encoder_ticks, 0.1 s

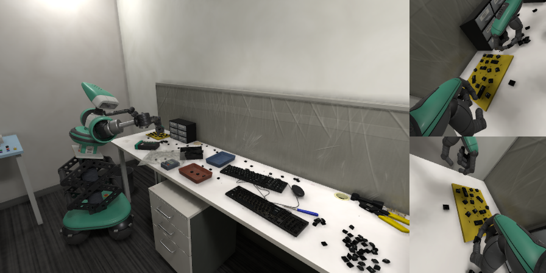R joints 125 33 -114 93 101 -38 3, 607 -17 43, 1 0 -100, 59 81 0, 4, tips 18 33 106, 18 59 108, 6 45 64, -10 41 58, -21 41 52. L joints 84 69 -60 120 70 -67 28, 551 205 75, 0 -1 -100, -92 39 0, 10, tips 17 -29 106, 18 -64 107, 6 -43 75, -10 -40 66, -21 -39 59. Torso joints 107. Base. Camera -191 -1835 702, 56 76 -33, 80 -60 -1
3473,2424,755,3111,3203,1616,2077,4,18,33,106,18,59,108,6,45,64,-10,41,58,-21,41,52,3008,2831,1365,3414,2844,1288,2365,10,17,-29,106,18,-64,107,6,-43,75,-10,-40,66,-21,-39,59,107,0,0,2048

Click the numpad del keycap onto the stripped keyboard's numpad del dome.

3585,2461,655,3229,3002,1618,2492,0,18,36,104,19,56,106,6,45,65,-10,41,58,-21,41,53,3011,2820,1364,3409,2838,1282,2370,10,17,-29,106,18,-64,107,6,-43,75,-10,-40,66,-21,-39,60,106,0,0,2048
